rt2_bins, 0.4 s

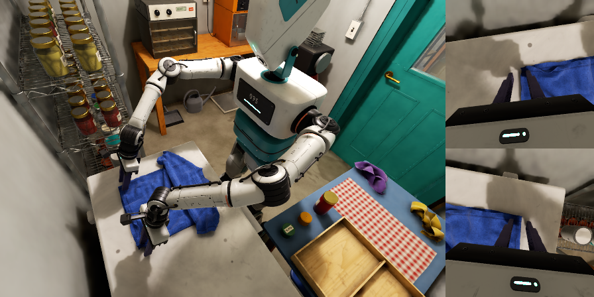R 666 -133 871, 34 0 -94, -1 -100 0, 36. L 674 159 873, 34 -1 -94, -1 -100 0, 36. Base. Camera 634 464 1646, -42 -53 -73, -83 54 9

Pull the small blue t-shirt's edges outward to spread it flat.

0 129 128 125 128 128 128 200 129 128 125 128 128 128 200 128 128 128
